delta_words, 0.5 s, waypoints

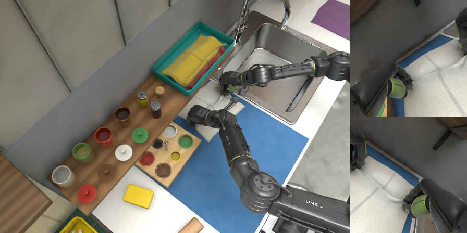R 217 1016 680, -13 99 -3, -79 -8 61, 0, tips 16 32 125, 21 46 124, 3 47 125, -13 47 122, -28 49 109. L 101 1017 541, -1 99 13, 78 9 -61, 0, tips 16 -44 122, 20 -59 125, 4 -57 125, -13 -52 122, -27 -54 109. Base. Camera 1038, 0 88 48, 100 0 0

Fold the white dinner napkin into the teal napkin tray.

R right 2 up 21 near 1t502528490i499488494m502493496r500500500l500501500 L right 1 up 24 near 1t502483492i500515494m501506498r500500500l499500500 B500500500
